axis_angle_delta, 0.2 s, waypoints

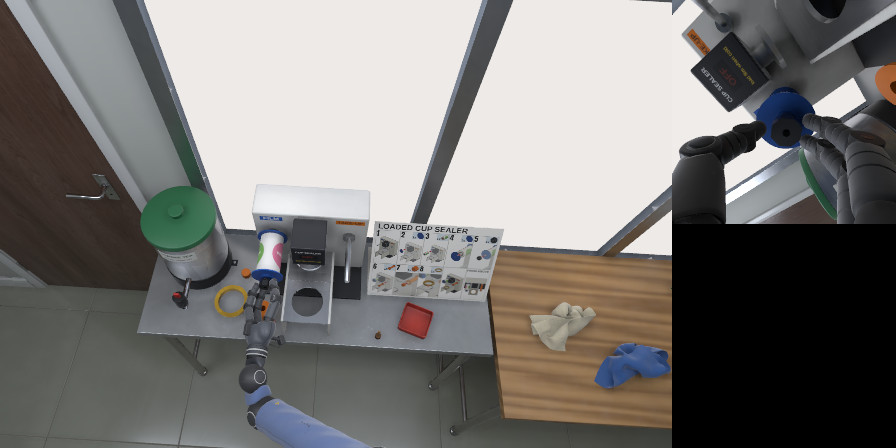R 812 -381 240, 100 0 -1, 0 65 -76, 46, tips 0 -35 177, 15 34 178, -15 33 178. Base. Camera 289 -586 1550, 50 1 -86, 5 -100 3

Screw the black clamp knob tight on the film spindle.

position: 0.0 0.2 0.0; rotation: -1.00 -0.02 0.00 22.3; gripper: 4.6; thumb: 0.0 -0.1 0.0; index: 0.0 0.0 0.0; middle: 0.0 0.1 0.0
base: 0.0 0.0 0.0
